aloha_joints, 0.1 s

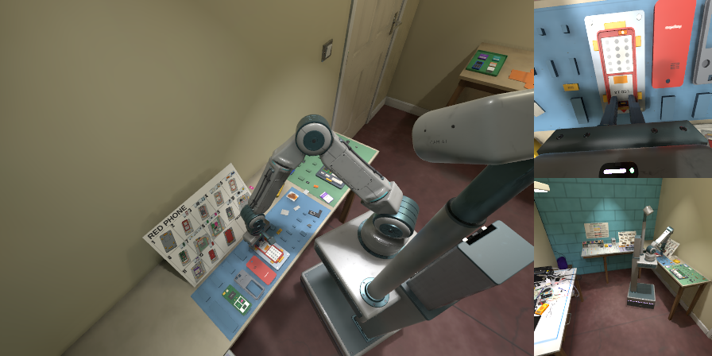R joints -33 46 34 113 -44 35 72, 296 401 29, 0 0 -100, -40 92 0, 19. Torso joints 531. Base. Camera -121 480 985, 58 -21 -79, -43 -90 -8
[-0.573, 0.794, 0.592, 1.972, -0.760, 0.614, 1.265, 0.17, 0.531, 0.000, 0.000, 0.000]

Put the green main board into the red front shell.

[-0.562, 0.777, 0.607, 1.974, -0.745, 0.629, 1.253, 0.26, 0.531, 0.000, 0.000, 0.000]
